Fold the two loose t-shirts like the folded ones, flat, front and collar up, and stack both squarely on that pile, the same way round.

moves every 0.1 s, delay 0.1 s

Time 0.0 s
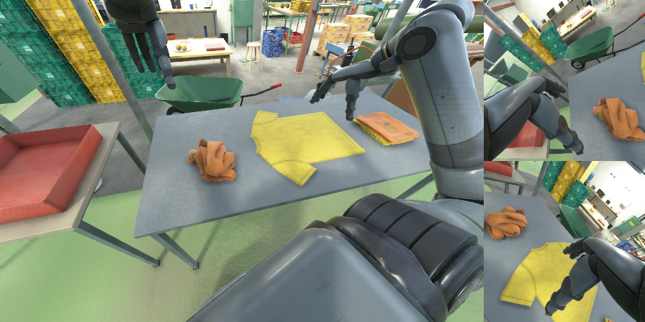C548 R568563359499600499446500584096t517487622i529606624m506607625r482607621e613576282 L459534345500600500554500416096t517513622i529394623m506393625r482393621e414510260 E467548

hold
R500498500 L500498500
R500492500e500492500 L500492500e500492500
R500485500e500485499 L500485500e500484500
R500479499e500479500 L500479499e500479500
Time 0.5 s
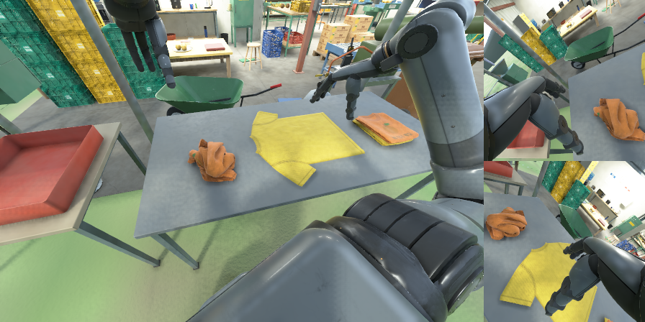C548 R568563359499600499446500584096t517487622i529606624m506607625r482607621e613576282 L460533345500600500554500416096t517513622i529394623m506393625r482393621e414511260 E467548

R500474499e500477502 L500474499e501478500
R500474500e500477502 L500474499e501477500
R500477500e500478501 L500477500e500478500
R500478500e500478500 L500478500e500478500
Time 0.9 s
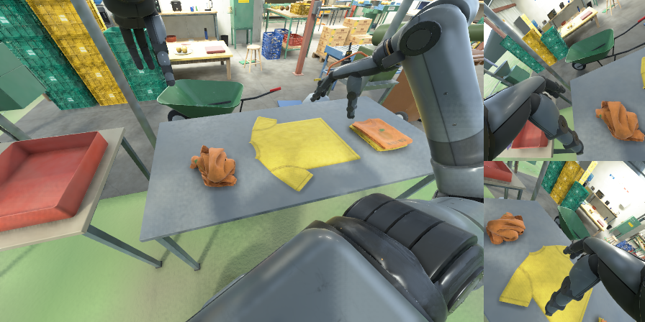C548 R568561359499600499446500584096t517487622i529606624m506607625r482607621e613575283 L460532345500600500554500416096t517513622i529394623m506393625r482393621e414509260 E467548

R500478500e500478500 L500478500e500478500
R500478500e500478500 L500479500e500479500
R500479499e500479500 L500479500e500479500
R500479499e500479500 L500480500e500479500
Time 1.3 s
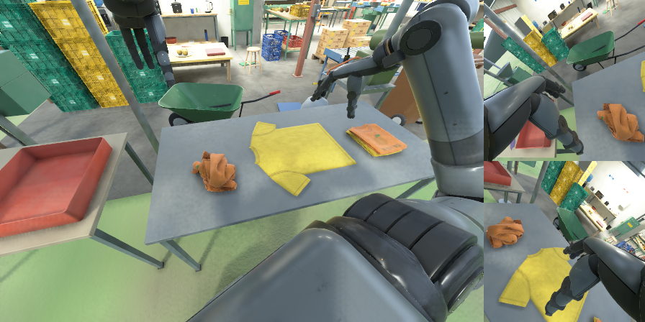C548 R568561359499600499446500584096t517487622i529606624m506607625r482607621e613576283 L460532345500600500554500416096t517513622i529394623m506393625r482393621e414510260 E467548

R500481500e500480499 L500481500e499480500
R500487500e500483496 L499486499e497482500
R499494500 L499494499
L500499500
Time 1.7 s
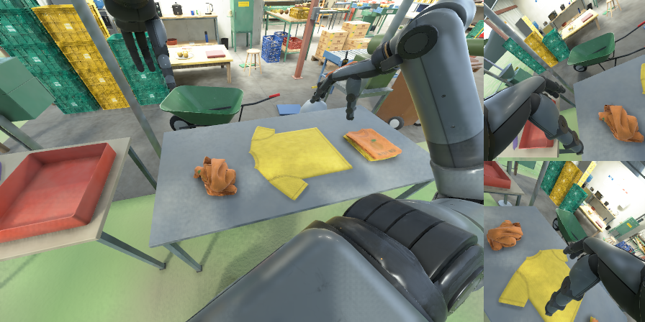C548 R568563359499600499446500584096t517487622i529606624m506607625r482607621e613576282 L459534345500600500554500416096t517513622i529394623m506393625r482393621e414511260 E467548

hold
hold
hold
E499500
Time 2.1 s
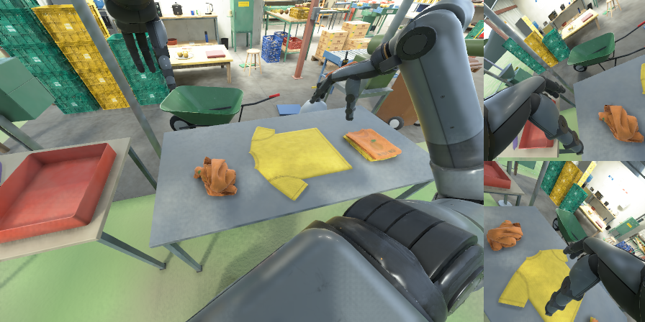C548 R568563359499600499446500584096t517487622i529606624m506607625r482607621e613575282 L460534345500600500554500416096t517513622i529394623m506393625r482393621e414510260 E467548

R500499499 E486500
E458500
E424499
E397499
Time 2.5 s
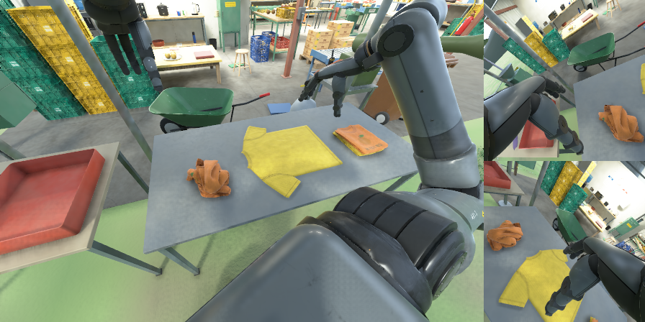C548 R555563365499600499438500578096t517487622i529606624m506607625r482607621e607575293 L449533340500600500562500421096t517513622i529394623m506393625r482393621e411510251 E461548

E385499
E392499
E418500
hold
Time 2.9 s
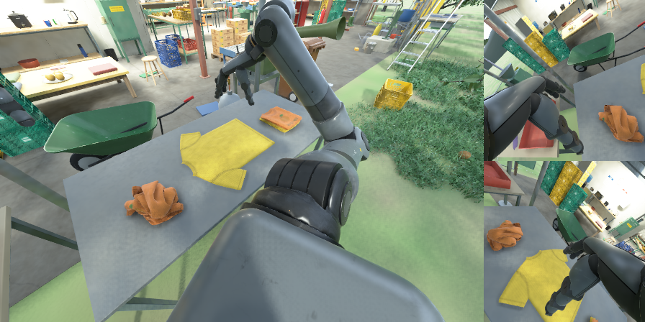C548 R489563374500600499409500541096t517487622i529606623m506607625r482607621e568576334 L405534304500600501591500458096t517513622i529394623m506393625r482393621e412510208 E435548

hold
hold
hold
hold
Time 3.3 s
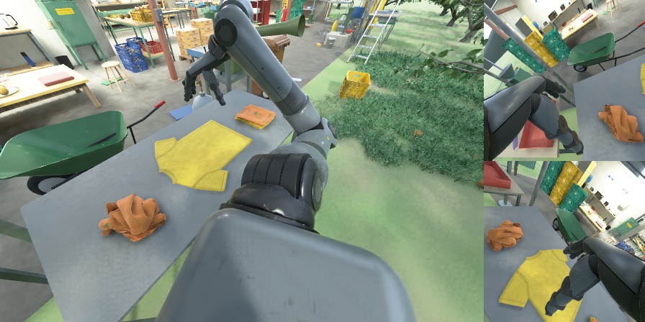C548 R472563372500600499405500531096t517487622i529606623m506607625r482607621e555576340 L397533293500600501595500468096t517513622i529394623m506393625r482393621e415510198 E428548

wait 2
B500500499
B500500496
B500500490
B500500482
B500500475
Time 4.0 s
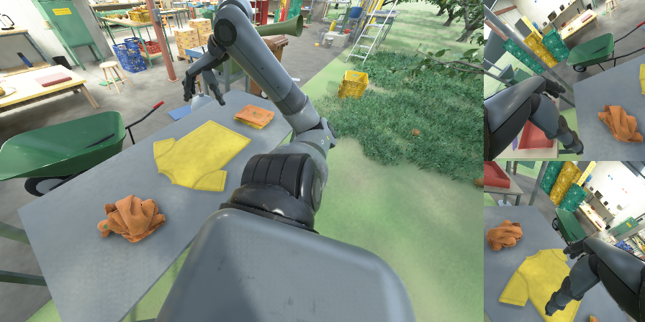C548 R472563372500600499405500531096t517487622i529606623m506607625r482607621e556575341 L397534293500600501595500468096t517513622i529394623m506393625r482393621e415510198 E428548

R502500501 B500500470
B500500465
B500500460
B500500455
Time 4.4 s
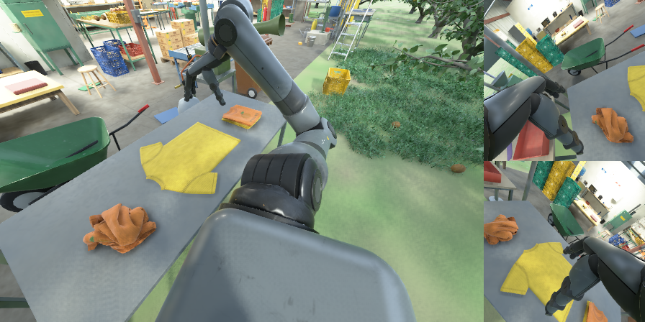C548 R473563372500600499405500531096t517487622i529606623m506607625r482607621e555576340 L397533292500600501595500468096t517513622i529394623m506393625r482393621e415510198 E428548

L501500501 B500500450
R501500500 B500500445
B500500441
B500500436
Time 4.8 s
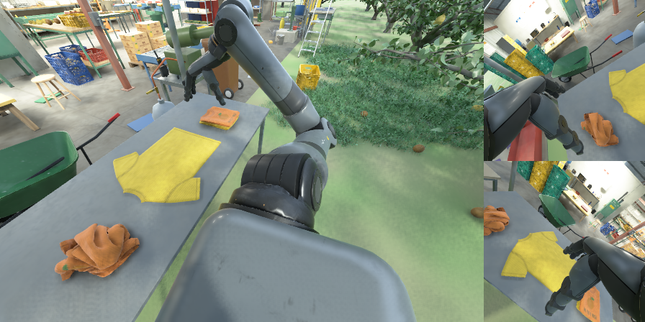C548 R473563372500600499405500531096t517487622i529606623m506607625r482607621e556576340 L397534293500600501595500468096t517513622i529394623m506393625r482393621e415510198 E428548

B500500432
B500500428
R501500500 B500500425
L501499500 B500500423
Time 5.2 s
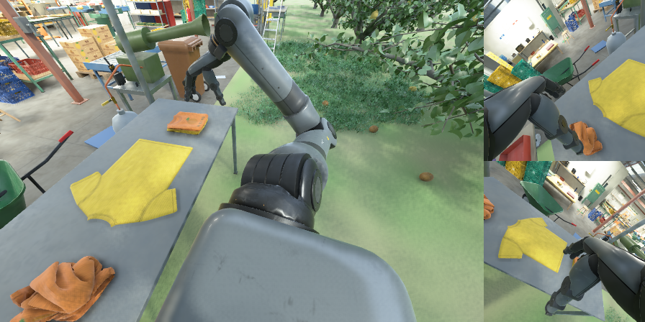C548 R473563372500600499405500531096t517487622i529606623m506607625r482607621e556576340 L397534293500600501595500468096t517513622i529394623m506393625r482393621e415510198 E428548

B500500420
B500500418
R501499499 B500500416
B500500415
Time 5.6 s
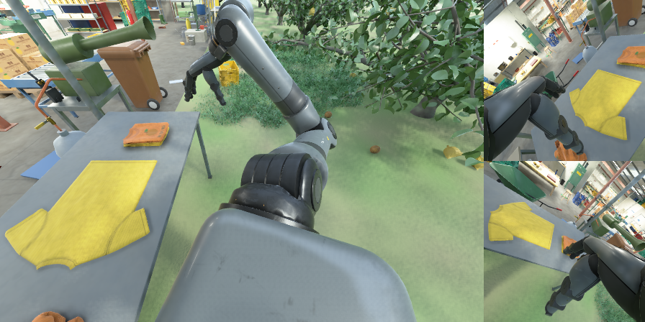C548 R473563372500600499405500531096t517487622i529606623m506607625r482607621e556576340 L397533293500600501595500468096t517513622i529394623m506393625r482393621e415510198 E428548

B500500414
B500500414
B500500414
B500500415
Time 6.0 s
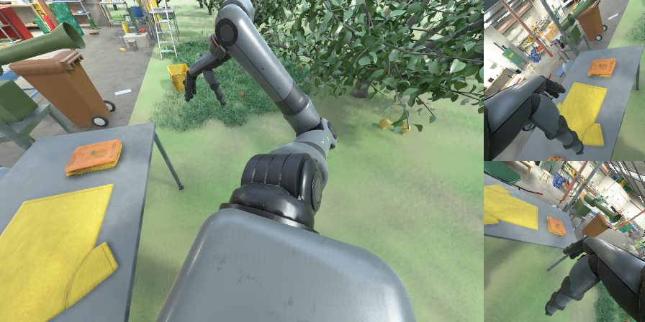C548 R473563372500600499405500531096t517487622i529606623m506607625r482607621e556576340 L397533293500600501595500468096t517513622i529394623m506393625r482393621e415510198 E428548

B500500416
B500500418
B500500420
B500500422
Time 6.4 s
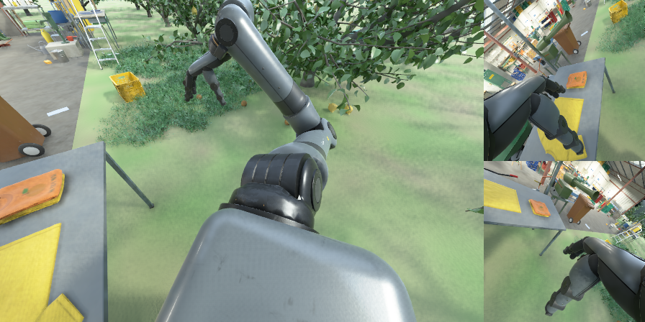C548 R473563372500600499405500531096t517487622i529606623m506607625r482607621e556576340 L397533293500600500595500468096t517513622i529394623m506393625r482393621e415510198 E428548

B500500425
B500500428
B500500432
B500500436
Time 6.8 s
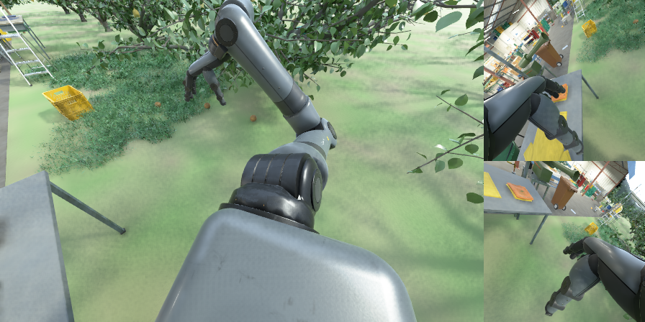C548 R473563372500600499405500531096t517487622i529606623m506607625r482607621e556576340 L397533293500600500595500468096t517513622i529394623m506393625r482393621e415510198 E428548

B500500441
R499500499 B500500446
L499500499 B500500450
B500500455
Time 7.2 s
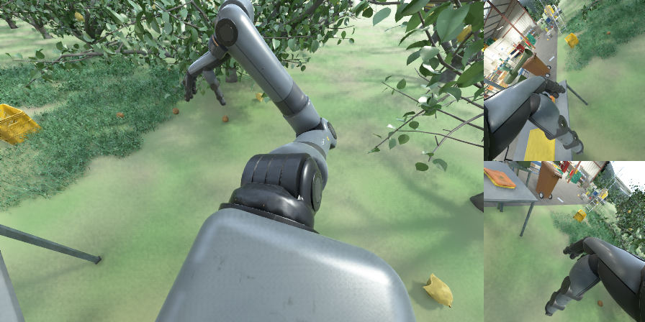C548 R473563372500600499405500531096t517487622i529606623m506607625r482607621e558576339 L397533293500600500595500468096t517513622i529394623m506393625r482393621e414510200 E428548

B500500461
R499499500 L500500499 B500500467
B500500472
L499500498 B500500477
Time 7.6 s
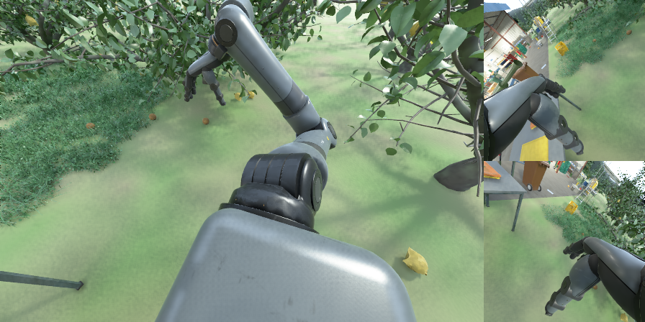C548 R473563372500600499405500531096t517487622i529606623m506607625r482607621e555576340 L397533293500600500595500468096t517513622i529394623m506393625r482393621e415510198 E428548

B500500483
R499500499 B500500490
hold
B504500500
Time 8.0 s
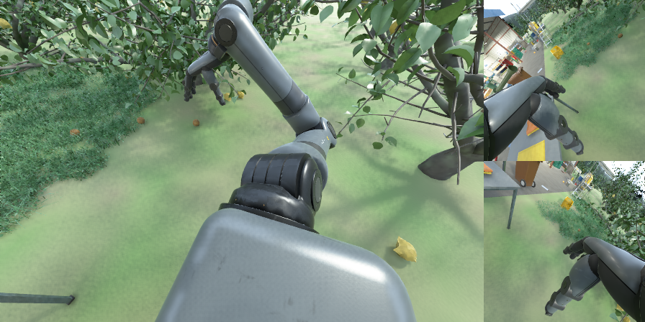C548 R472563372500600499405500531096t517487622i529606623m506607625r482607621e555576340 L397533292500600501595500468096t517513622i529394623m506393625r482393621e415510198 E428548

B513500501
B524500501
L495502501 B533500501
B542500500
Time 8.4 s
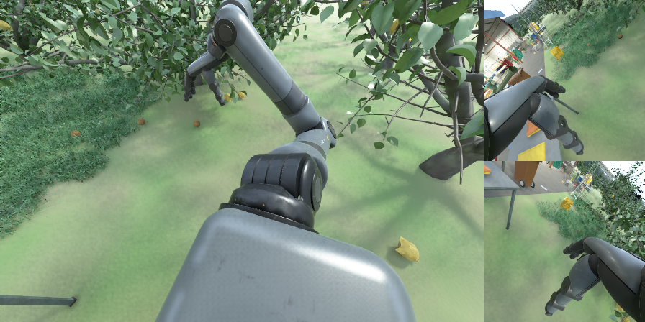C548 R472562372499600499405500531096t517487622i529606624m506607625r482607621e554576341 L397533293500600501595501468096t517513622i529394623m506393625r482393621e413510198 E428548

B550500500
B556500500
B560500501
B564500501
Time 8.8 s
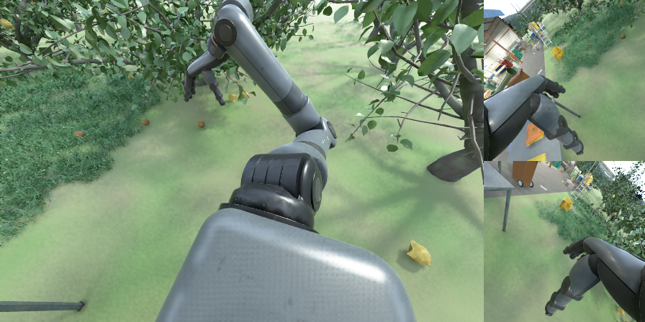C548 R472563372500600499405500531096t517487622i529606623m506607625r482607621e555576340 L397533292500600501595500468096t517513622i529394623m506393625r482393621e414510198 E428548

B567500500
B568500500
B567500500
B564500500
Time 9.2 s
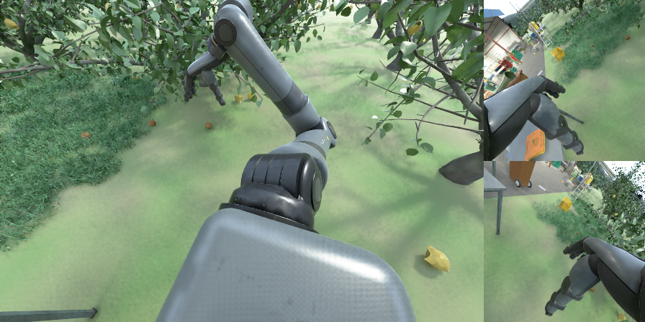C548 R472563372500600499405500531096t517487622i529606623m506607625r482607621e555576340 L397533292500600501595500468096t517513622i529394623m506393625r482393621e415510198 E428548

B559500500
B554500500
B547500501
B539500500
